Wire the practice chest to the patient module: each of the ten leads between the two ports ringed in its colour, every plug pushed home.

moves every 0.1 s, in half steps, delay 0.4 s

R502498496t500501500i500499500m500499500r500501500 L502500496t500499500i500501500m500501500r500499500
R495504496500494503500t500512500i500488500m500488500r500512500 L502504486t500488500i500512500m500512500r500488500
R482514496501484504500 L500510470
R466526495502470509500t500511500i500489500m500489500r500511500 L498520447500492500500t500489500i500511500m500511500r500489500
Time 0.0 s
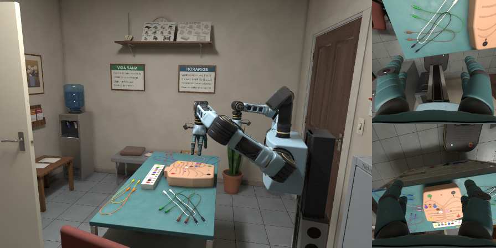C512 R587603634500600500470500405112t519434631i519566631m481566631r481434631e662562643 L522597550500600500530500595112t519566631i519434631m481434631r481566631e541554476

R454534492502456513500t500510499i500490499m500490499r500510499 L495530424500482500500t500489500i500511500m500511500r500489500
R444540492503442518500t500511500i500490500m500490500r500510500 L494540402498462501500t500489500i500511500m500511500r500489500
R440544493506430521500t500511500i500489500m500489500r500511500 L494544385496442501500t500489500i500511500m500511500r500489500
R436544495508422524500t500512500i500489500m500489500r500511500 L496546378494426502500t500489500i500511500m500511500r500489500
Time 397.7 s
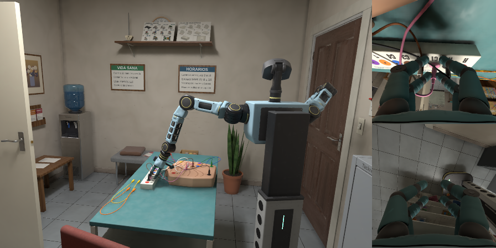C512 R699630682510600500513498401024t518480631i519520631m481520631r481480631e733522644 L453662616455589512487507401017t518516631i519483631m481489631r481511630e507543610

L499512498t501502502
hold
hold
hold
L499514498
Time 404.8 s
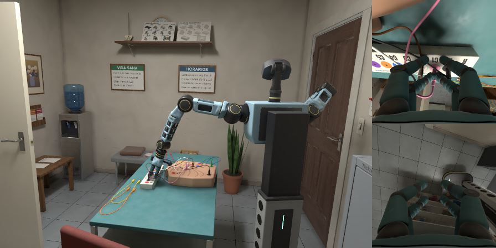C512 R699630682510599500513498401024t518480631i519520631m481520631r481480631e733522644 L453662616470595511488507401018t519517631i519483631m481494629r481507629e504542597

hold
hold
L497500500
L497500500499500498500
L497500500
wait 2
L499500498t500503500i500497500m500485502r500514502
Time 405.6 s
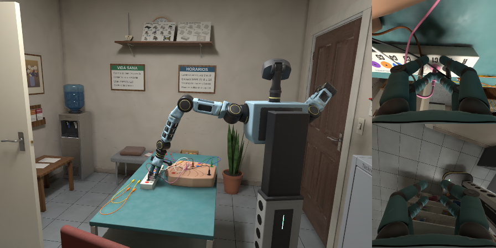C512 R699630682510599500513498401024t518480631i519520631m481520631r481480631e733522644 L453662616470595511488507401018t519517631i519483631m481494629r481507629e504542597

Lm500482502r500517502
L499498498m500480502r500518502
L500494497m500486501r500514501
L499488498m500489501
L496484498r500510501
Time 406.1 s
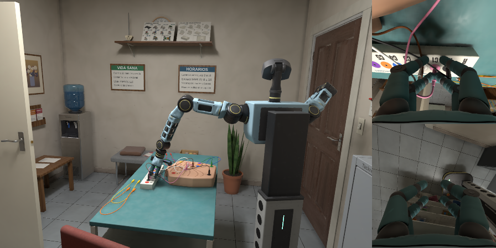C512 R699630682510599500513498401024t518480631i519520631m481520631r481480631e733522644 L453662616471595510488507401019t519518631i519483631m481493629r481508629e504542597

L492482499
L489482498
L489486498m500493502
hold
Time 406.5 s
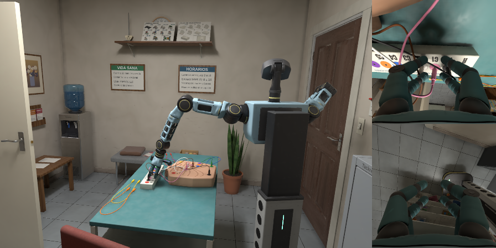C512 R699630682510599500512498401024t518480631i519520631m481520631r481480631e733522644 L453661616471595510488506401023t519520631i519481631m481480630r481520630e504542597

Lm500495502r500506502
hold
Lm500496501r500505502
Lt500497500i500503500m500507500r500501500
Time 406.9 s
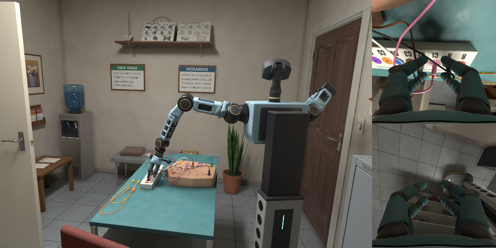C512 R699630682510599500512498401024t518480631i519520631m481520631r481480631e733521644 L452659616471595510488507401024t519520631i519480631m481478630r481522630e504540596

Lm500515498r500496500
Lm500515497r500485498
Lm500515496r500486498
hold
